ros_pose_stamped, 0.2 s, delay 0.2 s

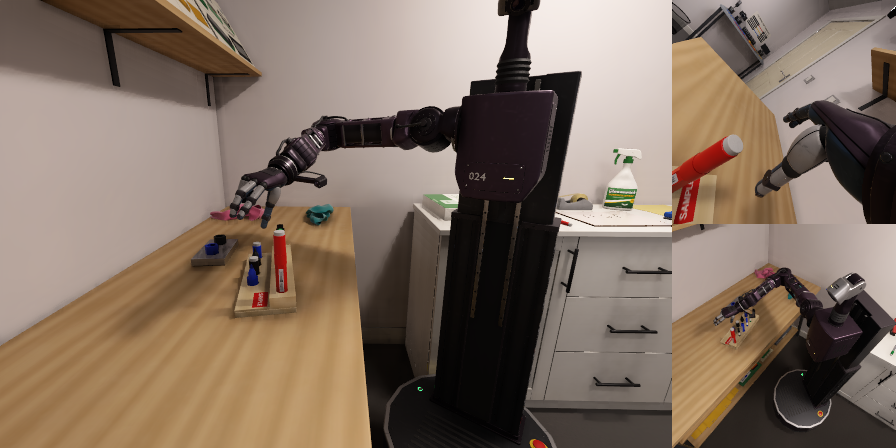R 500 -342 991, 49 -10 -86, 84 31 44, 81, tips 13 -11 103, 20 89 104, 5 90 105, -8 33 56, -18 33 50. Base. Camera 873 139 1146, -77 -58 -27, -60 80 0
pose: {position: {x: 0.5002, y: -0.3416, z: 0.9909}, orientation: {x: 0.576, y: 0.775, z: 0.112, w: 0.235}}
gripper: {position: 0.0806}
thumb: {thumb_x: 0.0126, thumb_y: -0.0105, thumb_z: 0.1032}
index: {index_x: 0.0197, index_y: 0.0890, index_z: 0.1043}
middle: {middle_x: 0.0053, middle_y: 0.0896, middle_z: 0.1053}
ring: {ring_x: -0.0084, ring_y: 0.0333, ring_z: 0.0559}
little: {little_x: -0.0179, little_y: 0.0326, little_z: 0.0500}
base: {forward: 0.0000, left: 0.0000, turn_left: 0.000}

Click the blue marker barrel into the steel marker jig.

pose: {position: {x: 0.4551, y: -0.4379, z: 1.0039}, orientation: {x: 0.864, y: 0.499, z: 0.040, w: 0.047}}
thumb: {thumb_x: 0.0125, thumb_y: -0.0103, thumb_z: 0.1033}
index: {index_x: 0.0192, index_y: 0.0890, index_z: 0.1043}
middle: {middle_x: 0.0048, middle_y: 0.0896, middle_z: 0.1053}
ring: {ring_x: -0.0086, ring_y: 0.0337, ring_z: 0.0558}
little: {little_x: -0.0177, little_y: 0.0326, little_z: 0.0498}
